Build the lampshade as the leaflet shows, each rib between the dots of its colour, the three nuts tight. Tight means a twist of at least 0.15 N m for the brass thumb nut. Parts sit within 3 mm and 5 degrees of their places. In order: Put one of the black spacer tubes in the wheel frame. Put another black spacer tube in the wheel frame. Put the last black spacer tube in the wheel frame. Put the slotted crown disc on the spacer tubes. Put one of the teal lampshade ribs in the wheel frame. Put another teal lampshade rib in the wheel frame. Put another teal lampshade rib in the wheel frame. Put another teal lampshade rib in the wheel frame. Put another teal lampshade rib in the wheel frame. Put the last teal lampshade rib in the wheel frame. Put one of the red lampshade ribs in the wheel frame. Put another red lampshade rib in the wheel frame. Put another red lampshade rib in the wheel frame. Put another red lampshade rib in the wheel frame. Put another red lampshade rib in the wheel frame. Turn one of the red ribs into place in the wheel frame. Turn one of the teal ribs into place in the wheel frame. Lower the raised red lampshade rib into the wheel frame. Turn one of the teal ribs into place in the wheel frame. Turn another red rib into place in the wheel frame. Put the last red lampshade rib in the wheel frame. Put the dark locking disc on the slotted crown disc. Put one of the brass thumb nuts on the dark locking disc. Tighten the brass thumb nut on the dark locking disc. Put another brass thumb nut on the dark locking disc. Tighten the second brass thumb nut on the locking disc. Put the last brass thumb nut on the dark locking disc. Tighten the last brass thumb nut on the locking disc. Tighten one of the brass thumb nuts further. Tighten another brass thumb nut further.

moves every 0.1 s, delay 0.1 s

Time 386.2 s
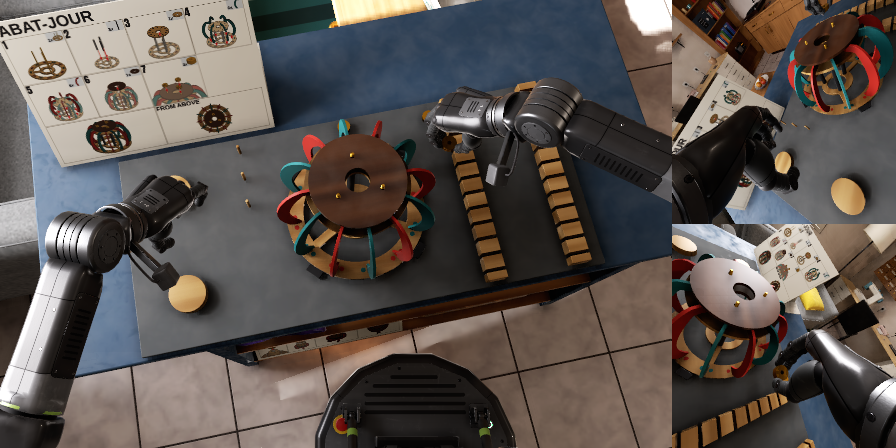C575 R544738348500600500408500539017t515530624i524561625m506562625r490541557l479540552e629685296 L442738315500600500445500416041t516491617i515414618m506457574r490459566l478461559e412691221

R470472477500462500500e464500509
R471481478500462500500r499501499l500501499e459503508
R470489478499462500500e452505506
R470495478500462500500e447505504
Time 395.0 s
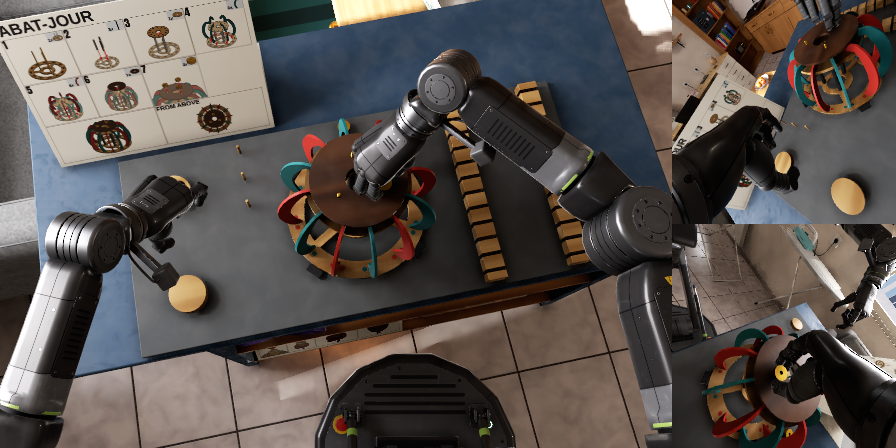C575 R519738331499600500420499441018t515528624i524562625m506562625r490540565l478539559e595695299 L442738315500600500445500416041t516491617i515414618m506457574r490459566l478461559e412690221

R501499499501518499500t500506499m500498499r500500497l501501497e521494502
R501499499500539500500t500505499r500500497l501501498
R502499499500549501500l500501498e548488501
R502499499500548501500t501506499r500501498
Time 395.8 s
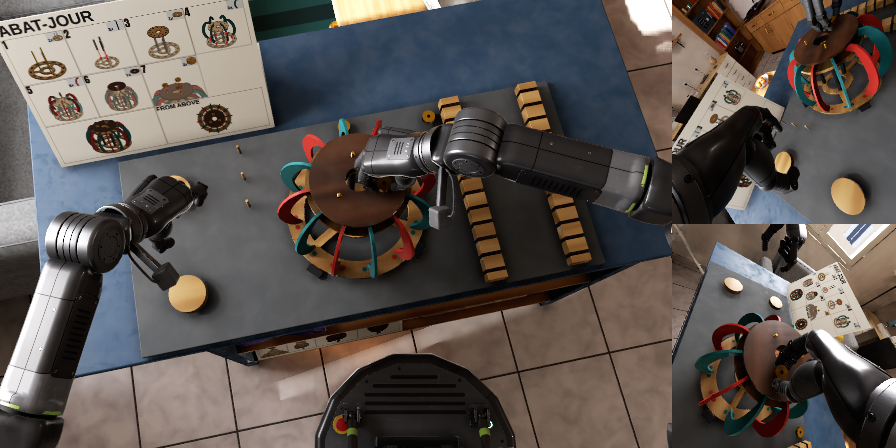C575 R519739331500600500409500541017t515529624i524562625m506561625r490541559l479541553e616682298 L442738315500600500445500416041t516491617i515414618m506457574r490459566l478461559e412690221

R501499498500541500500e493502501
R500499499500543500500e487517503
R500499499500547501500e477515503
R500499499500552500500 Le500500500
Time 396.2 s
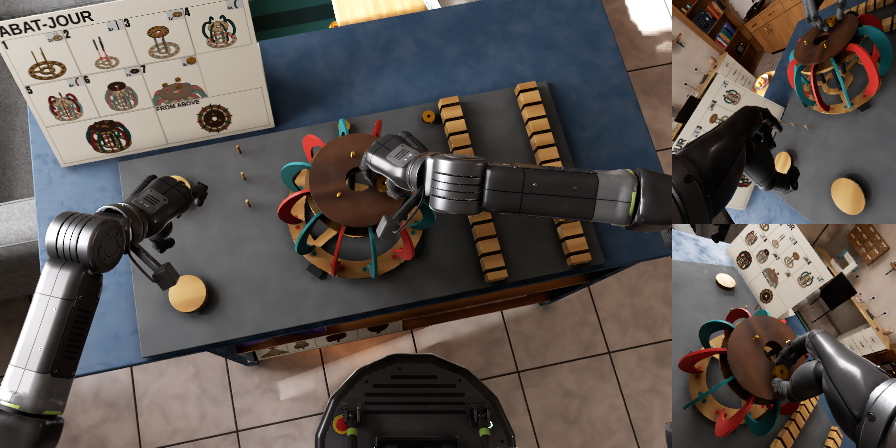C575 R520739331500600500441500581017t515529624i524562625m506561625r490542558l478541552e614683299 L442738315500600500445500416041t516491617i515414618m506457574r490459566l478461559e412690221

R500499499500556500500
R500499499500556500500
R500498499500556499500
R500499499500557499500
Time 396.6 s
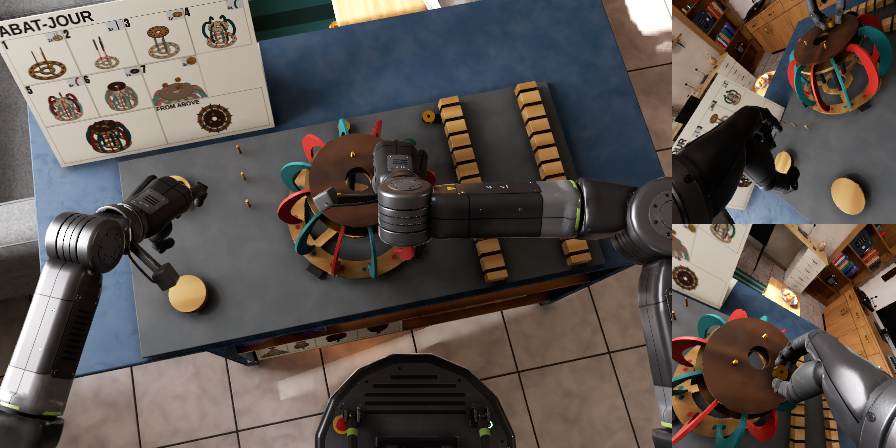C575 R520739331499600501525500597017t515529624i524561625m506561625r490542558l478541552e593686298 L442738315500600500445500416041t516491617i515414618m506457574r490459566l478461559e412690221

R500499499499557499500
R501499498499555500500e445502484
R501499498499538500500
R501498498500517499500t503506499m500497499
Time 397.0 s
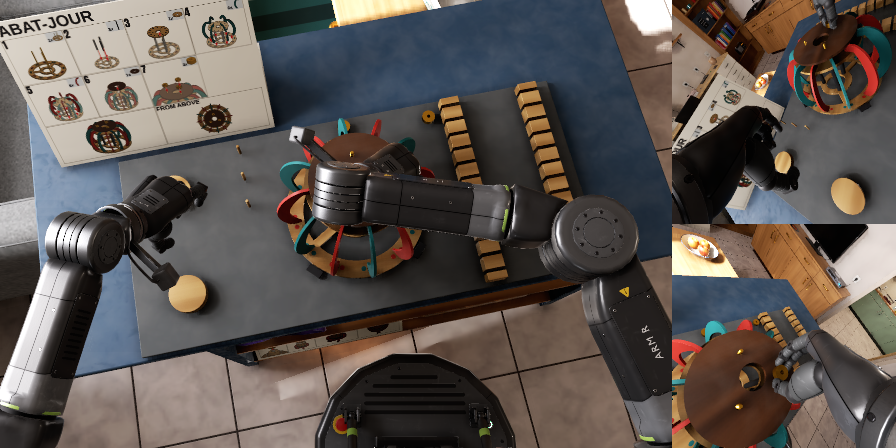C575 R519739331499600501580500560017t515529624i524562625m506561625r490542558l478541552e577688294 L442738315500600500445500416041t516491617i515414618m506457574r490459566l478461559e412691221

R501499498499505500500t501502500i500499500m500499500
R502499498499500500500t500499500i500501500m500500499
R501499498499483500500t500499500m500501500
R501499499500461500500t500498500i500502500m500502500e531489511
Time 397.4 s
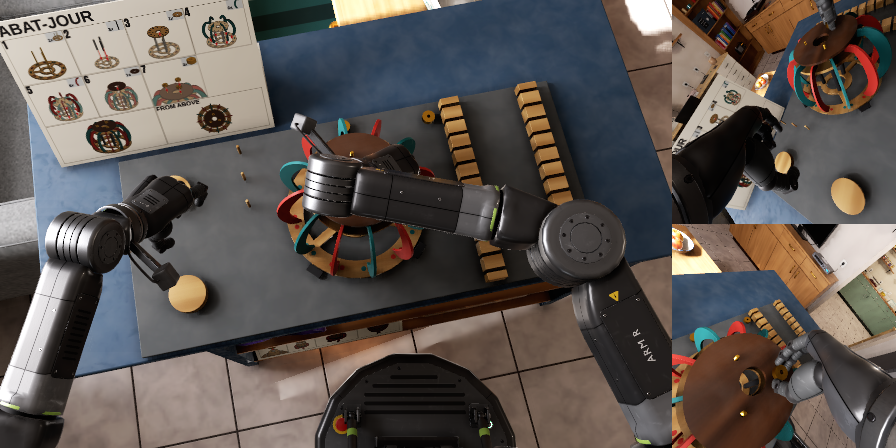C575 R519739331500600500580500561020t515528624i524563626m506563625r490542558l478541552e575687294 L442738315500600500445500416041t516491617i515414618m506457574r490459566l478461559e412691221

R502499499500448500500t500497500i500502500m500502500
R502499499500444500500t500496500i500504500m500503500
R501500498499445500500m500504500e550507509
R501499499500444500500t500499500i500503500m500504500r500498503l500499502
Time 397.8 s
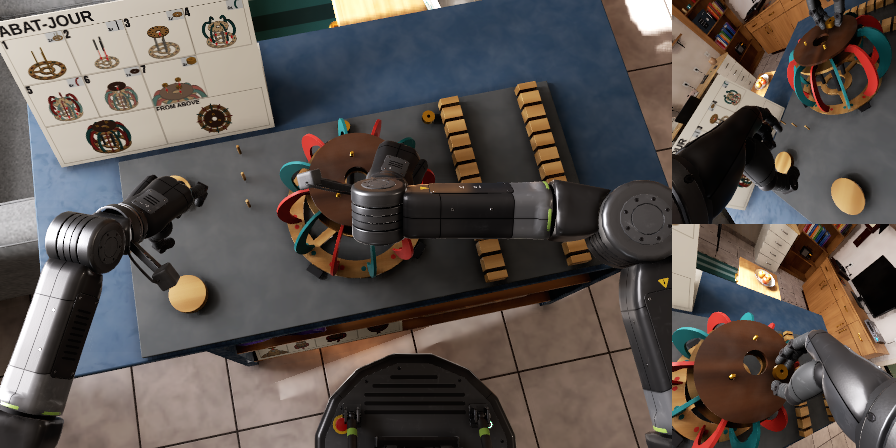C575 R519739331500600500514500599027t515524624i524567626m506566625r490542558l478541552e596685299 L442738315500600500445500416041t516491617i515414618m506457574r490459566l478461559e412690221

R501499499500444500500r500497504l501497503
R501499500500445500500i499501500r500499506l501498504
R501499500500449501500
R502499500500452501500r500501503l500500502e525507498
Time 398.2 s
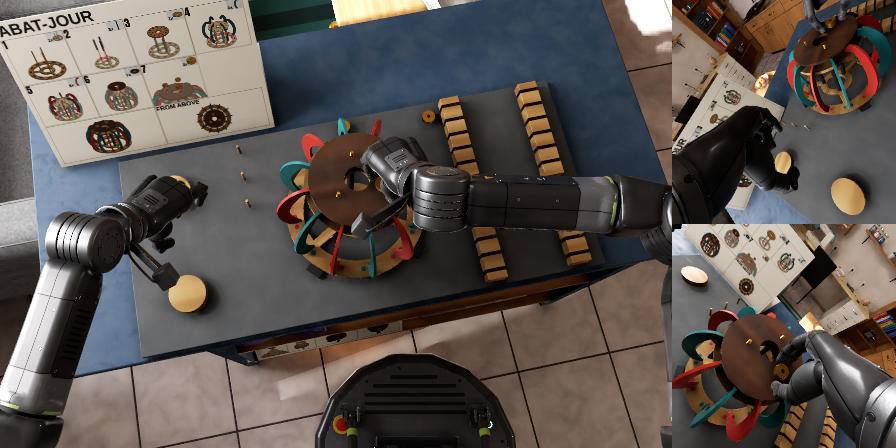C575 R519739331501600501440500580029t515524624i524568626m506569625r490540564l479539557e613689299 L442738315500600500445500416041t516491617i515414618m506457574r490459566l478461559e412690221

R502499500499456501500l500500502
R501499501499457500500r500500501
R500499500499458500500l500500502
R501499500500457501500
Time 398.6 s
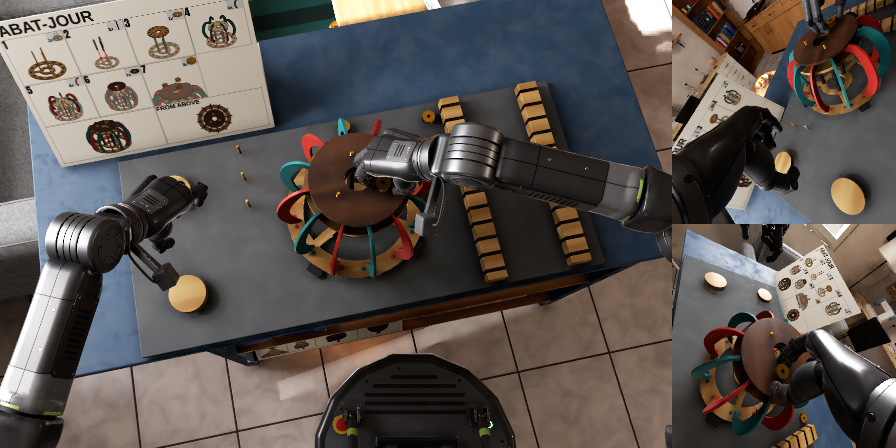C575 R519739331501600500404501529029t515524624i523568626m506569625r490540565l479539559e616693299 L442738315500600500445500416041t516491617i515414618m506457574r490459566l478461559e412690221

R501499500500456501500
R501500500500454500500t500504500i500495500m500496500
R501500499500450500500t500505500i500494500m500495500
R501499498500452500500t500505500i500494500m500495500e449489499
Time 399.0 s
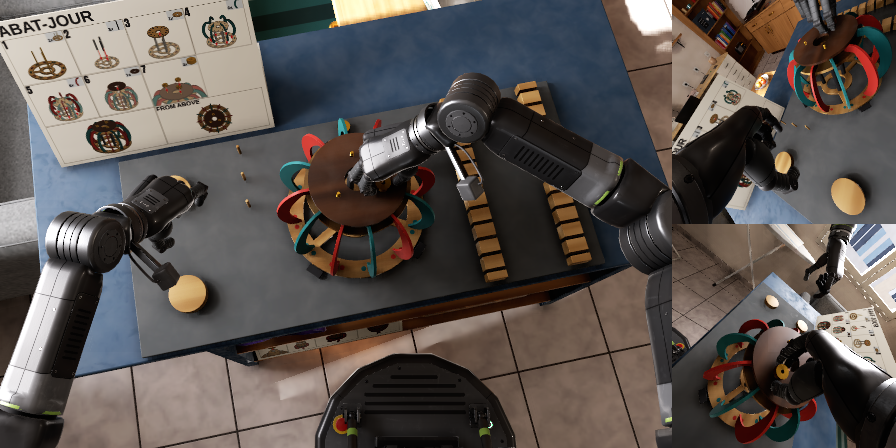C575 R520739331500600500407500463023t515527624i523565626m506566625r490540565l479539560e603698299 L442738315500600500445500416041t516491617i515414618m506457574r490459566l478461559e412690221

R500498498500471500500t500504500i500494500m500495500
R501497499501490500500t500499500i500499500m500499500
Rt500505499i500498499m500499499l500500499
Rt500509498i500498499m500498499r500500497l501500497
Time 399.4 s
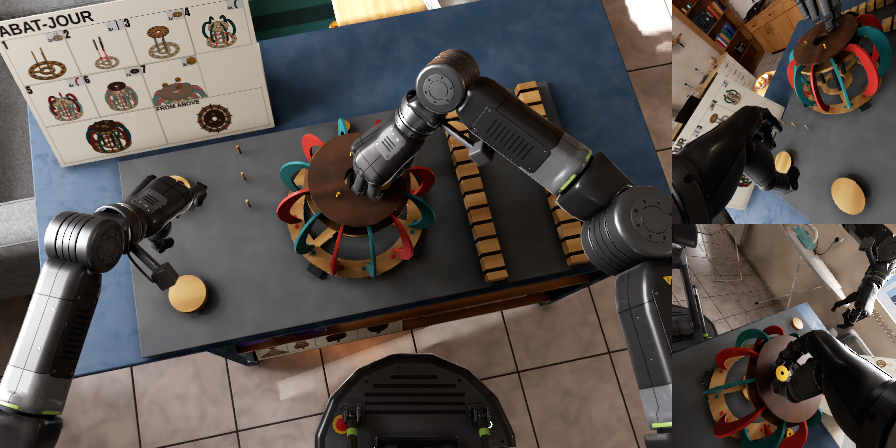C575 R519739331500600500420500440020t515528625i524561626m506564625r490540565l479539559e595695299 L442738315500600500445500416041t516491617i515414618m506457574r490459566l478461559e412690221

Rt500506499m500498499
R501499499500501500500i499497499m500496499r500500497l501500497
R501499500501516500500r500500497e519496502
R501500500501537500500l500501498
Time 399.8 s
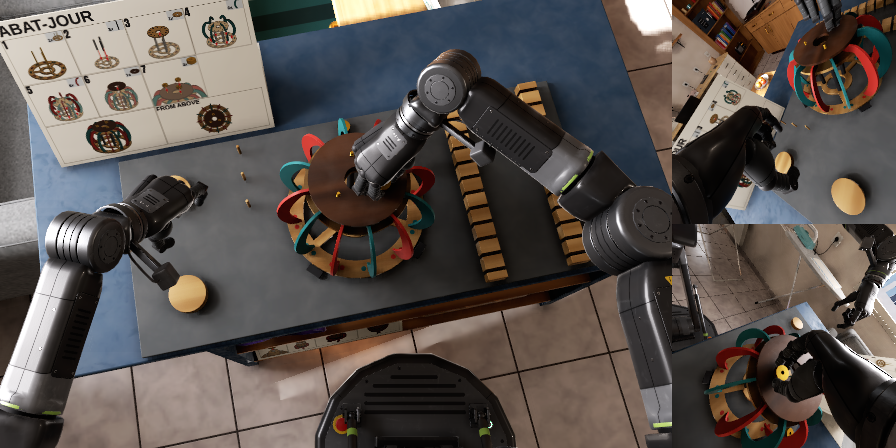C575 R519739331500600500415500447018t515529625i524561625m506563625r491540562l479539556e598695299 L442738315500600500445500416041t516491617i515414618m506457574r490459566l478461559e412690221

R502499500500548500500t500506498m500498499r499501498e547490501
R502499500500549501500i500497499m500497499
R501499500500546501500t501507498i500496499r500501499l500501499
R501499500500542501500m500495498r500501498e517470497
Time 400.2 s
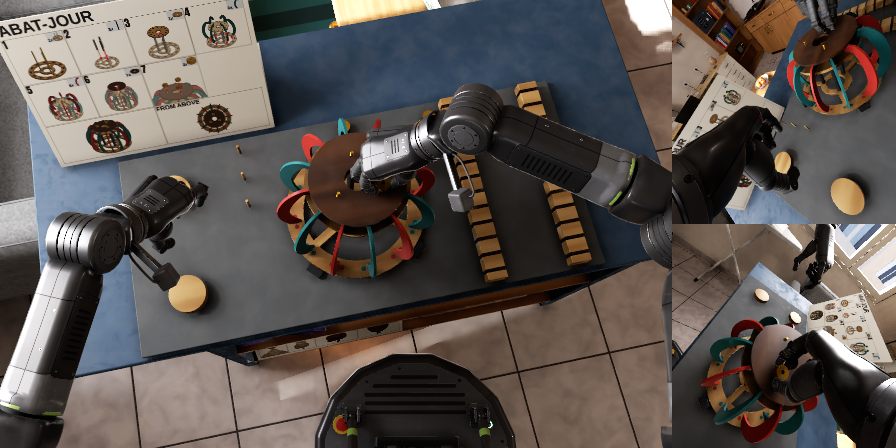C575 R519739331501600500401501512017t514530624i524561625m506564625r490541560l479540554e614689299 L442738315500600500445500416041t516491617i515414618m506457574r490459566l478461559e412690221

R502499499500540501500l500501498
R502499499500539500500e500480498
R502499499500540500500e494504501
R501499499500542500500e488521503
